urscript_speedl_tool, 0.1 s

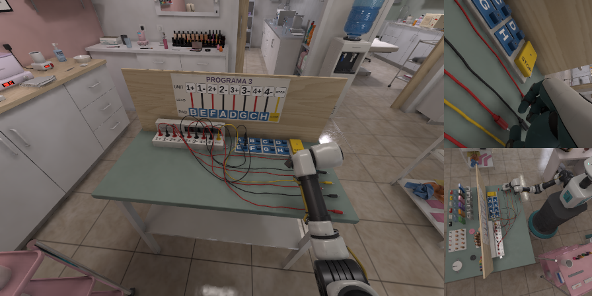R 375 529 451, 37 93 -4, 9 0 100, 10, tips 17 29 107, 18 65 107, 7 43 75, -10 40 66, -22 40 59. Base. Head -6 35. Camera 567, 1 67 75, 100 -1 0

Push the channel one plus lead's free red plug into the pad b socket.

speedl(in_tool([0.030, 0.003, 0.074, 0.00, 0.00, 0.00]), a=5)
rq_move(228)
set_thumb([0.000, 0.000, 0.000])
set_index([0.000, 0.000, 0.000])
set_middle([0.000, 0.000, 0.000])
set_ring([0.000, 0.000, 0.000])
set_little([0.000, 0.000, 0.000])
set_base([0.000, 0.000, 0.00])
set_head([0.00, 0.00])
